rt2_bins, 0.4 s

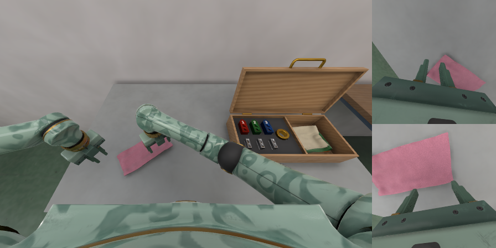R 379 122 69, 2 0 -100, 60 -80 1, 84. L 311 355 97, 0 -1 -100, 86 -50 1, 27. Base. Head 0 54. Camera 123 0 592, 58 0 -81, 0 -100 0

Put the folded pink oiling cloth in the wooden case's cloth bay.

0 128 128 128 128 128 128 61 127 127 128 128 128 128 191 128 162 128 128 128
